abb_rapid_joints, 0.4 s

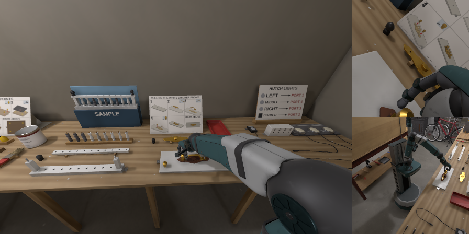R joints -27 7 119 17 0, 496 244 905, 0 0 -100, 89 46 0, 9, tips 2 30 125, 28 64 126, 6 44 70. Torso joints 476. Base. Head 12 31. Camera 28 191 1451, 84 17 -52, 20 -98 0
MoveAbsJ [-27.4,6.8,119.4,16.8,0.2], vmax, fine, tool0;
g_MoveTo 8.8;
Set_thumb [1.6,30.4,125.2];
Set_index [28.5,64.2,125.7];
Set_middle [6.2,44.3,70.4];
Set_torso [476.2];
Set_base [0.0,0.0,0.0];
Set_head [11.5,31.1];

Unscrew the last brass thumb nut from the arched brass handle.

g_MoveTo 5.4;
Set_thumb [15.7,35.2,123.1];
Set_index [15.8,58.8,123.7];
Set_middle [6.2,44.3,70.0];
Set_base [0.1,0.0,0.0];
Set_head [11.5,31.2];
